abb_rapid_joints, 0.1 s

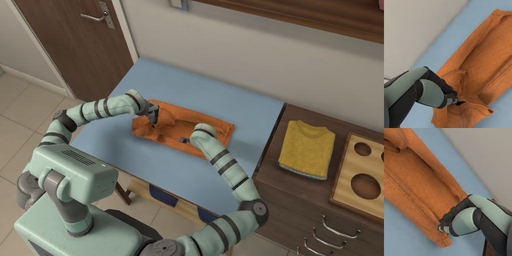R joints 72 47 -47 103 89 -111 94, 562 -125 53, -20 -1 -98, 98 6 -20, 0, tips 13 32 105, 18 42 105, 3 42 105. L joints 78 47 -46 103 97 -120 106, 563 123 99, -21 -1 -98, -98 -5 21, 0, tips 13 -32 105, 18 -41 105, 3 -39 106. Torso joints 160. Base. Camera 46 -434 1125, 45 33 -83, 46 -88 -10
T_ROB_R: MoveAbsJ [71.8,46.6,-47.3,103.1,88.6,-111.1,93.9], vmax, fine, tool0;
T_ROB_R: g_MoveTo 0.0;
T_ROB_R: Set_thumb [12.9,32.3,105.1];
T_ROB_R: Set_index [17.8,41.5,105.3];
T_ROB_R: Set_middle [3.4,42.1,105.1];
T_ROB_L: MoveAbsJ [77.5,47.0,-46.2,102.9,97.5,-120.4,105.5], vmax, fine, tool0;
T_ROB_L: g_MoveTo 0.0;
T_ROB_L: Set_thumb [13.3,-32.1,105.1];
T_ROB_L: Set_index [18.0,-41.3,105.3];
T_ROB_L: Set_middle [3.3,-38.5,105.9];
Set_torso [159.8];
Set_base [0.0,0.0,0.0];

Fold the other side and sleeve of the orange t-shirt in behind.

T_ROB_R: Set_thumb [17.8,70.3,82.4];
T_ROB_R: Set_index [14.6,17.0,90.4];
T_ROB_R: Set_middle [4.1,29.7,97.5];
T_ROB_L: Set_thumb [17.7,-69.9,82.6];
T_ROB_L: Set_index [14.6,-16.3,90.3];
T_ROB_L: Set_middle [4.9,-25.0,97.3];
